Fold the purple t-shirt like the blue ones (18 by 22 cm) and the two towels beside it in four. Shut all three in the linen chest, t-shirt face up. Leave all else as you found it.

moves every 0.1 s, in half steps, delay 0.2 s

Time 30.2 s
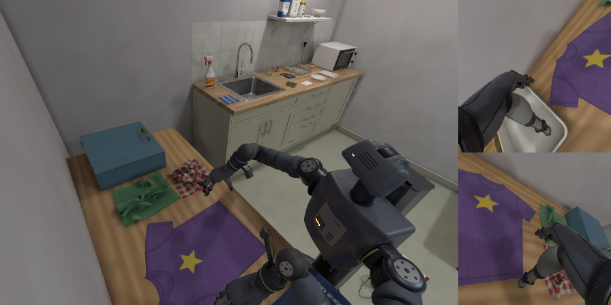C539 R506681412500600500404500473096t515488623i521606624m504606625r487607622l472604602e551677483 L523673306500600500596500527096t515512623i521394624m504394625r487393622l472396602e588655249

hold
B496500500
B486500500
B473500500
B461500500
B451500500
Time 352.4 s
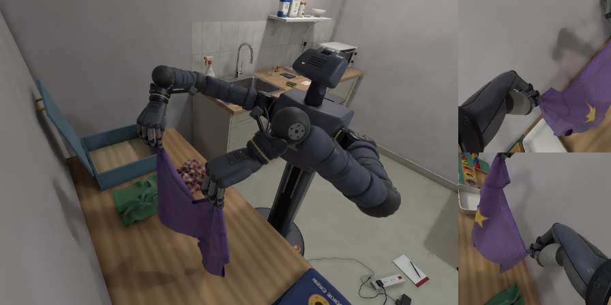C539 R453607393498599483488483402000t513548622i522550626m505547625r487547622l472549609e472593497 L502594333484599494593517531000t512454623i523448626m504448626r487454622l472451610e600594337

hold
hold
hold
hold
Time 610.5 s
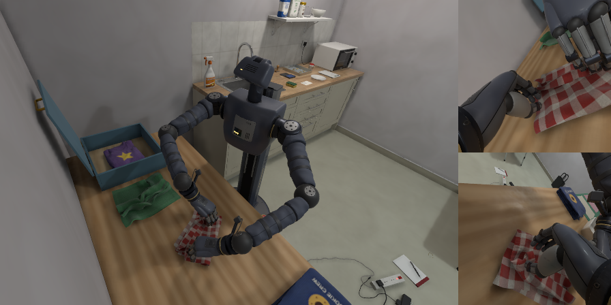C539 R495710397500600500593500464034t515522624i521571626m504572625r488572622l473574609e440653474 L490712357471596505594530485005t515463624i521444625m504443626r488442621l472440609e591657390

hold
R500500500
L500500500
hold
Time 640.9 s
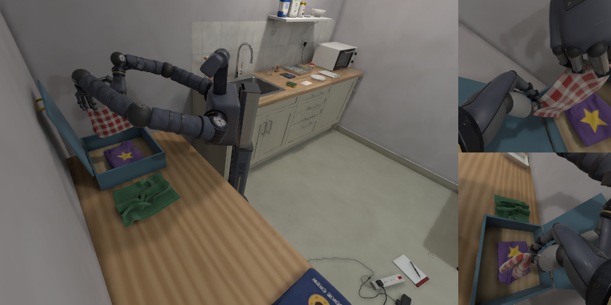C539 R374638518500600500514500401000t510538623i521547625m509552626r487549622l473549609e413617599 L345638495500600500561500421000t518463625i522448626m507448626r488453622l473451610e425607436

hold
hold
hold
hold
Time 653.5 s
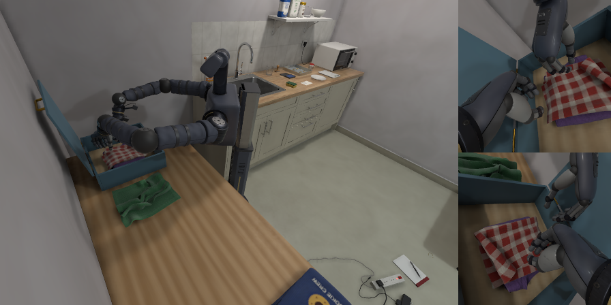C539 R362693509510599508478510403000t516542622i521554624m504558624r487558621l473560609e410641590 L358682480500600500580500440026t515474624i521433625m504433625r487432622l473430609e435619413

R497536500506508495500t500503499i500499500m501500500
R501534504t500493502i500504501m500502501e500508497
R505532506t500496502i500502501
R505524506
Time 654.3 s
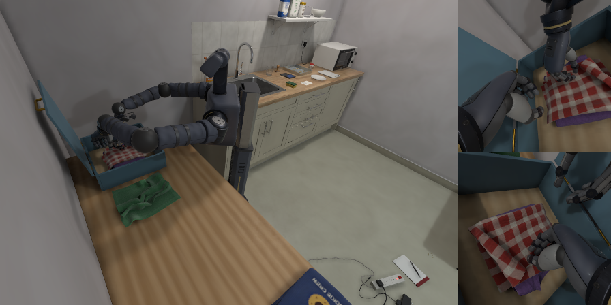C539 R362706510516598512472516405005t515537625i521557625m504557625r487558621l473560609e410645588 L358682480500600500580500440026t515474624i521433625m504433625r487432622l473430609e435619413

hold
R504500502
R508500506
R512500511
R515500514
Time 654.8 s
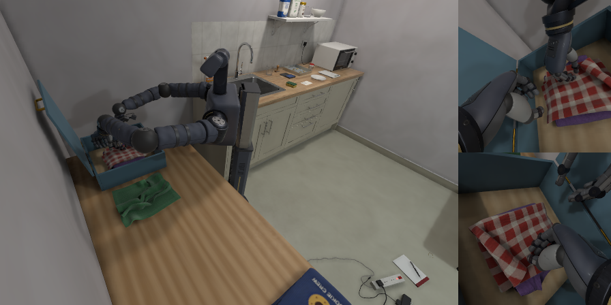C539 R363706511516598512472517405005t515537625i521557625m504557625r487558621l473560609e410645589 L358682480500600500580500440026t515474624i521433625m504433625r487432622l473430609e435619413

R516500515
R515500514
R515500514
R516500512
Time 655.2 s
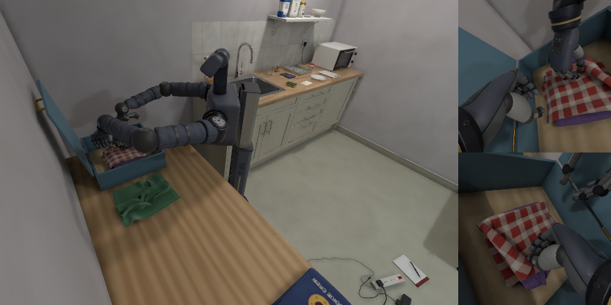C539 R366706514516598512472516405005t515537625i521557625m504557625r487558621l473560609e411645593 L358682480500600500580500440026t515474624i521433625m504433625r487432622l473430609e435619413

R516500515
R516500515
R515500514
R516500512
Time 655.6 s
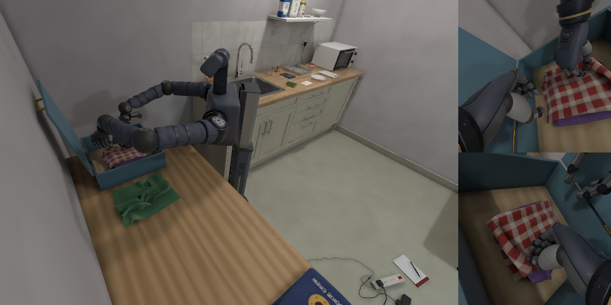C539 R369706517516598512472516405005t515537625i521557625m504557625r487558621l473560609e412645598 L358682480500600500580500440026t515474624i521433625m504433625r487432622l473430609e435619413

R516502512
R516502512
R516502512
R516504512
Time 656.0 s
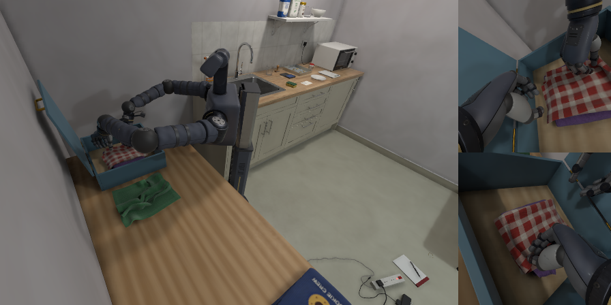C539 R373707520516598512472516405005t515537625i521557625m504557625r487558621l473560609e413645602 L358682480500600500580500440026t515474624i521433625m504433625r487432622l473430609e435619413

R515504511e503492513
R512504511e503490513
R511502506e504496510
R507500505e502502506
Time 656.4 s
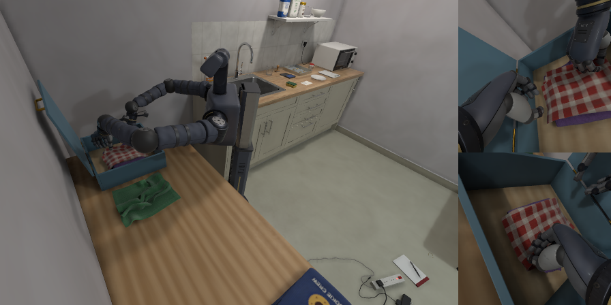C539 R376708523516598512472517405005t515537625i521557625m504557625r487558621l473560609e414644607 L358682480500600500580500440026t515474624i521433625m504433625r487432622l473430609e435619413

R503500503
hold
hold
R499488498500502503500t500498500i500501500m500501500r500501500l500501500 L503496500500498500500t500502500i500498500m500498500r500498500l500498500
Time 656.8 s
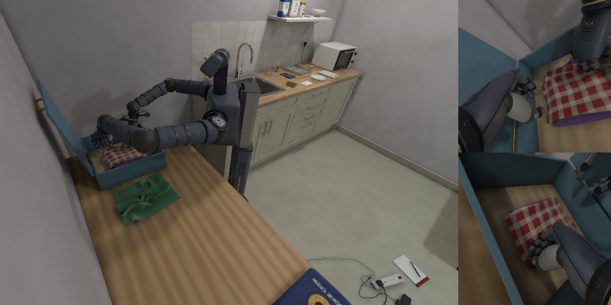C539 R377708524516598512472517405005t515537625i521557625m504557625r487558621l473560609e415644608 L358682480500600500580500440026t515474624i521433625m504433625r487432622l473430609e435619413

R499474498497502505500t500490500i500509500m500510500r500510500l500508500 L507494502500496500500t500507500i500493500m500493500r500493500l500493500
R498458501494504508500t500483500i500517500m500515500r500513500l500513500 L510490505501492502500i500494500
R498448501492506509500m500515500 L515486508501488502500
R498444501492506512500r500509500l500510500 L518486508500488500500
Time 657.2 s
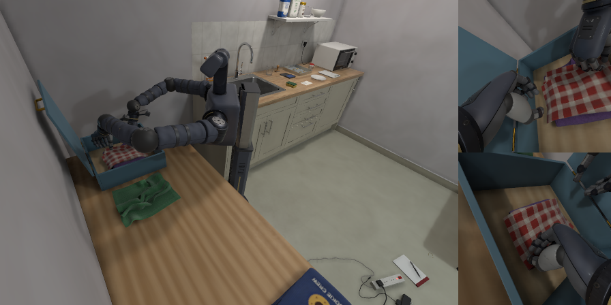C539 R377704523514599511471514405015t515532625i521562625m504562625r487563621l473564609e416642610 L358682480500600500581500442034t515478624i521429625m504429625r487428622l473426609e436618412

R498444501491506513500 L519486510500486500500
R495444504491508513500e512472526 L522486513500484500500
R494446508492512512500 L526484515499482498500
R492450515495516507500 L530486516499476498500
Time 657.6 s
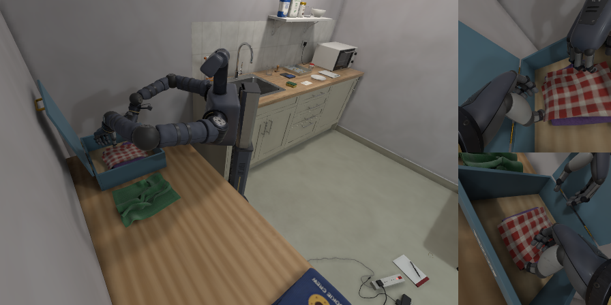C539 R376693523506600504466506406038t515520625i521574625m504574625r487573621l473576609e417638614 L362679482500600501586501449040t515481624i521426625m504426625r487425622l473423609e437615412

R486454523497520503500 L530488516500472500500
R478462530500520500500 L529488518500474500500
R473468536502520499500 L529490518500476500500
R472472540500518500500 L527490516500478500500e499476514
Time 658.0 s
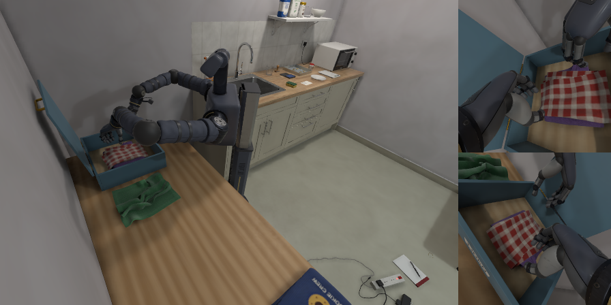C539 R373681527500600500453499412039t515520625i521574625m504574625r487574621l473577609e421632620 L369676486500600500595500468040t515481624i521426625m504426625r487425622l473423609e438609414

R471476543500516500500 L527492516500480500500
R471480543500514500500 L527492516500482500500
R471484543500514500500 L526494515499484498500
R473488539500512500500e509488511 L523496512499484498500
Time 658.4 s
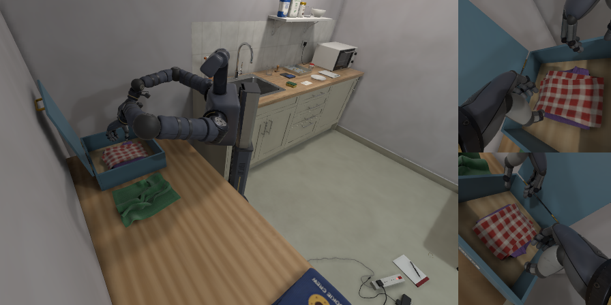C539 R368676535500600500442500418039t515520625i521574625m504574625r487574621l473577609e423630623 L374674489499600500598501482040t515481624i521426625m504426625r487425622l473423609e438605416

R476492534500510500500 L519496510500486500500
R484494527500508500500 L515496508500492500500
R490496519 L511498506502494499500
R495498510501502502500 L505500503
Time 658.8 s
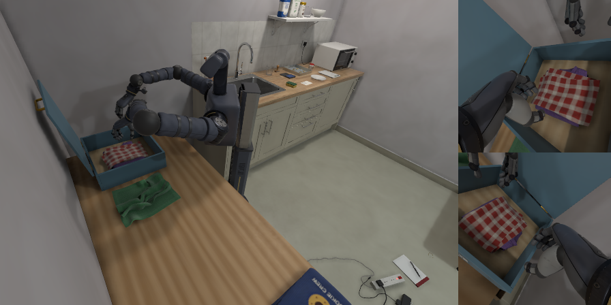C539 R361673545500600499434500425039t515520625i521574625m504574625r487574621l473577609e425628627 L379672492499600500600501495040t515481624i521426625m504426625r487425622l473423609e437603419

hold
hold
hold
B500500502
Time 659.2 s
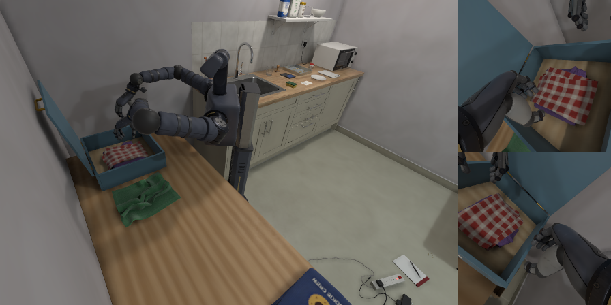C539 R360672547500600500433500426039t515520625i521574625m504574625r487574621l473577609e426628627 L381672492500600500600500497040t515481624i521426625m504426625r487425622l473423609e437602419

B499500509
B497500519
B496500529
R500498494 B495500538
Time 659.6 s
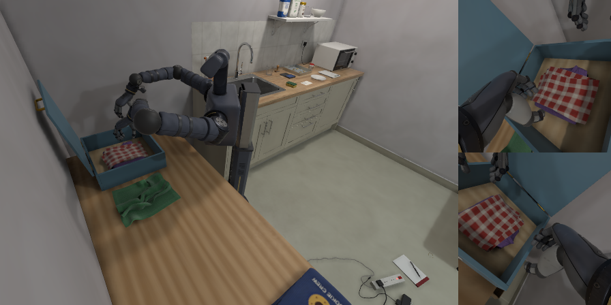C539 R360672544500600500435500424039t515520625i521574625m504574625r487574621l473577609e425628626 L381673490500600500600500499040t515481624i521426625m504426625r487425622l473423609e438602419

R500500494 L502498496 B494500546
B492500554
L502500499 B491500561
B491499567
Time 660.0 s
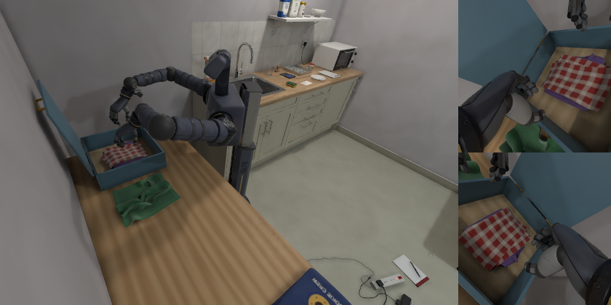C539 R361673525500600500444500417039t515520625i521574625m504574625r487574621l473577609e416628616 L389672474500600500599500511040t515481624i521426625m504426625r487425622l473423609e452602411

R502498499 B490499571
L502500499 B489499574
R502498499 B489499577
R503498500 B489499579
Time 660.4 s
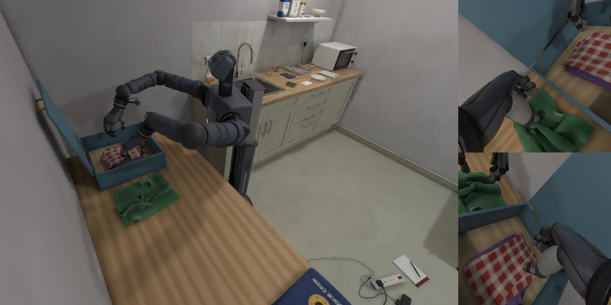C539 R368673493500600500463500407039t515520625i521574625m504574625r487574621l473577609e403628595 L406673450500600500595500532040t515481624i521426625m504426625r487425622l473423609e480603402

B489499579
B489499577
B490499575
B490499571
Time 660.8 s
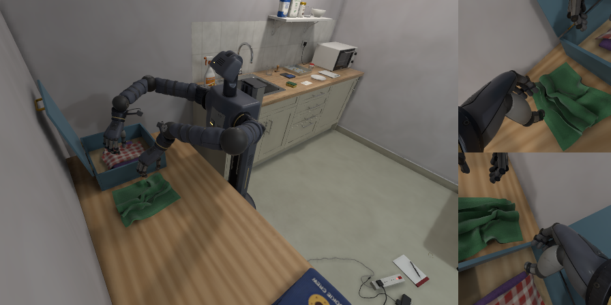C539 R384672460500600500487500401039t515520625i521574625m504574625r487574621l473577609e393628567 L432672427500600500584500554040t515481624i521426625m504426625r487425622l473423609e515603399

B491499567
B492499561
B493499554
R498500501 B493499546
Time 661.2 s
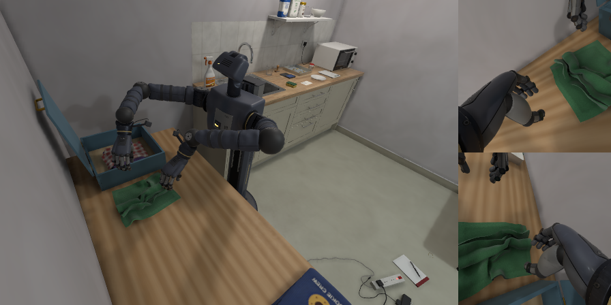C539 R405672435500600500509500400039t515520625i521574625m504574625r487574621l473577609e391628540 L458672413500600500571500571040t515481624i521426625m504426625r487425622l473423609e547603403

R497500503 B494500538
L497500503 B496500529
B498500520
L497500500 B499500511
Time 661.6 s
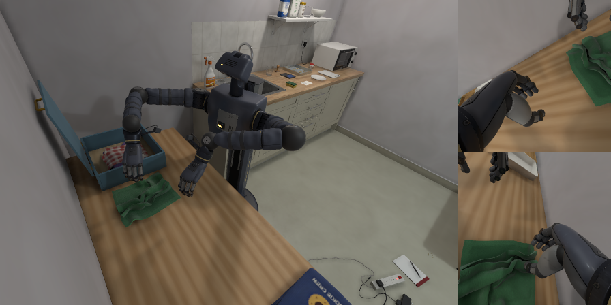C539 R422672421500600500523500403039t515520625i521574625m504574625r487574621l473577609e392628521 L478672407499600500560500580040t515481624i521426625m504426625r487425622l473423609e570603411

R496500501 L497500500
R497500503
hold
hold
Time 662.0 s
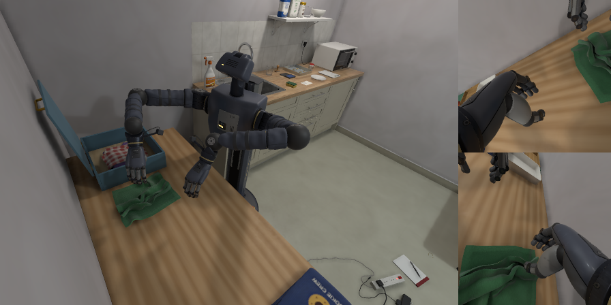C539 R423672419500600500525500403039t515520625i521574625m504574625r487574621l473577609e393628518 L480672406500600500558500581040t515481624i521426625m504426625r487425622l473423609e572603413

hold
R495504491500502500500t500502500i500497500m500497500r500498500l500497500 L492504509500498500500t500497500i500502500m500503500r500503500l500503500
R489510481500506500500t500507499m500499500 L480508520500496500500t500492499i500503500m500502500
R482516470500510500500t500502500m500498500r500498500 L470514529498494501500t500498500i500502500m500502500l500502500
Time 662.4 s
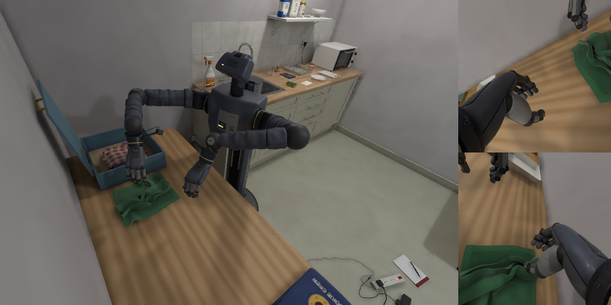C539 R423673419500600500525500403039t515520625i521574625m504574625r487574621l473577609e393628518 L479673406500600500558500582040t515481624i521426625m504426625r487425622l473423609e572603412

R477522462500512500500 L462520536498492501500t500491498i500504499m500503499
R476526460500512500500 L460524540500490500500t500502501i500500501m500501500
R479528463498512501500 L462528538499490498500i500499500e431498509
R478530466497514500500 L463530537497490500500
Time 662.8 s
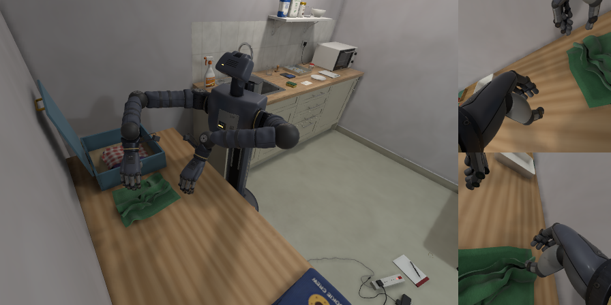C539 R418677411500600500516500401034t515522625i521571625m504572625r487572621l473574609e395630512 L471677414499600500553501585028t515473623i521430625m504429625r487428622l472426609e559603413

R480532467497514500500 L463532537498490501500t500502500
R481534469498514501500 L465536533498490501500
R482536470500514500500 L465538530498490501500
R483540475500514500500e511512480 L467540529498490501500
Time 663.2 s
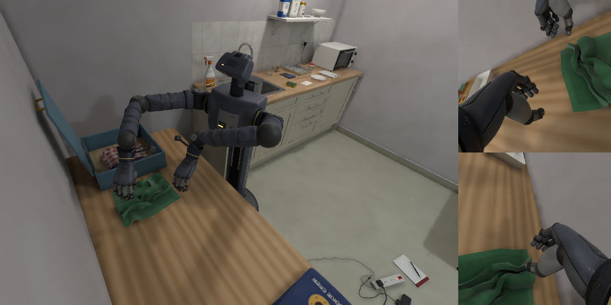C539 R414684404500600499507499400034t515522625i521571625m504572625r487572621l473574609e397633508 L464683422499600498547502588034t515477624i521428625m504429625r487428622l472426609e547604414

R486542478498514501500e510508481 L468544527498490501500
R488544484498514501500 L471548525498490501500
R491546487500512500500 L474550522498490501500
R491548489500508500500 L478552517500492500500e455534515
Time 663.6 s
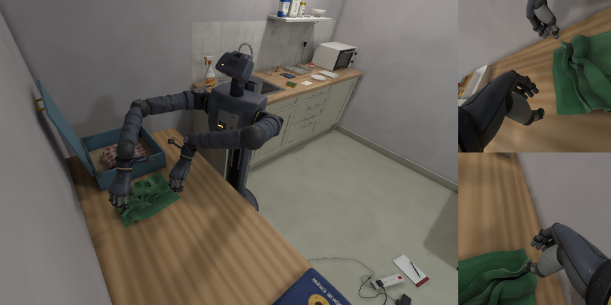C539 R411693399500600499496499400034t515522625i521571625m504572625r487572621l473574609e400636503 L456693428499600497540503592034t515478624i521428625m504429625r487428622l472426609e534610417

R493548492498506501500 L479552513500496500500e465544509
R495546494498506501500 L484548512500496500500e477558501
R496538495500504500500 L489542509500496500500e483550502
R500528497 L491532505
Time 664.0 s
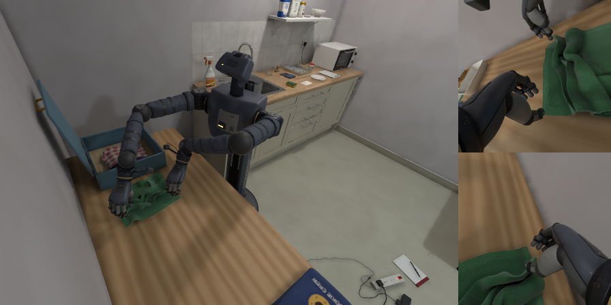C539 R409703396500600499490499401034t515522625i521571625m504572625r487572621l473574609e402641500 L451704431499600497535503594034t515478624i521428625m504429625r487428622l472426609e524619420

R502518499500502500500 L494522502498498501500
R501510502 L498512501
L500504500500500500500
hold
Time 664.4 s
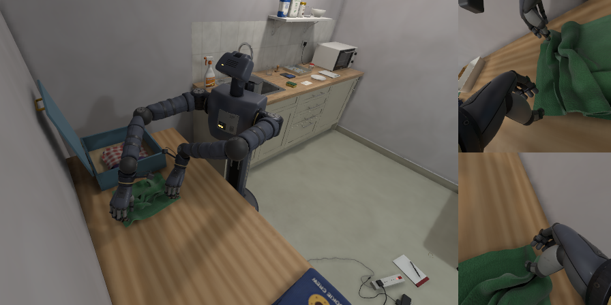C539 R409709396500600499488499401034t515522625i521571625m504572625r487572621l473574609e403644498 L450711432499600496533504594034t515478624i521428625m504429625r487428622l472426609e521627420

hold
R500510500 L500506500
R500518500 L500514500
R500522500 L500518500
R500522500 L500518500e499526498
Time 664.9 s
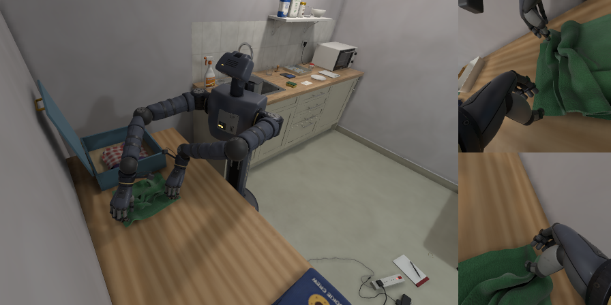C539 R409710396500600499488499401034t515522625i521571625m504572625r487572621l473574609e403645498 L450712432499600497533504594034t515478624i521428625m504429625r487428622l472426609e520628420

R500524500 L500518500e502532496
R500520500 L500516500e506524495
R500512500 L500510500e502516499
R501506502
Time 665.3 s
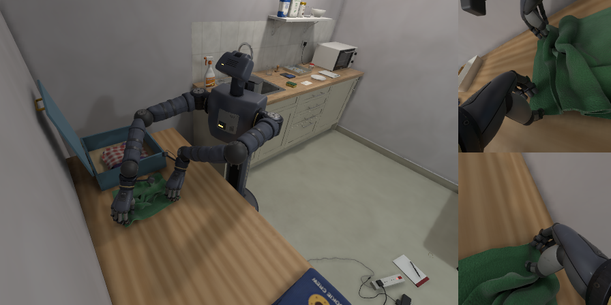C539 R409715396500600499488499401034t515522625i521571625m504572625r487572621l473574609e404647498 L450716432499600497533504594034t515478624i521428625m504429625r487428622l472426609e520633420

hold
hold
R500506500500500500500t500504500i500496500m500496500r500496500l500496500 Lt500497500i500503500m500504500r500505500l500504500
Rt500505500i500495500r500495500 Lt500496500m500505500r500506500l500505500
